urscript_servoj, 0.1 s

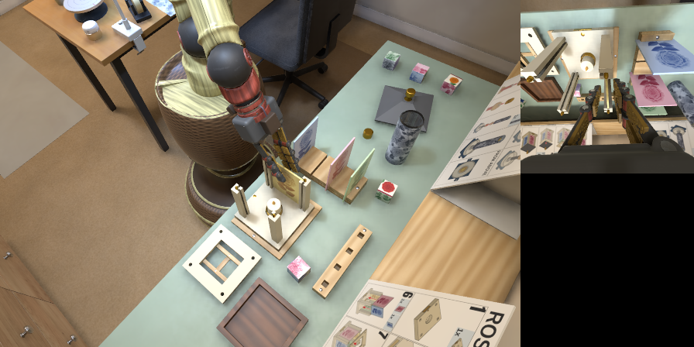R joints 35 -19 37 108 23 33 -46, 479 -239 157, 44 -5 -90, 10 99 0, 26. Torso joints 73. Camera 723 -582 848, -35 38 -86, 82 57 -9
servoj([0.6077, -0.3273, 0.6382, 1.8876, 0.4056, 0.5706, -0.8063])
rq_move(205)
set_torso([0.073])

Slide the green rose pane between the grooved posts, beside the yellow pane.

servoj([0.6071, -0.3304, 0.6295, 1.8863, 0.3976, 0.5824, -0.7964])
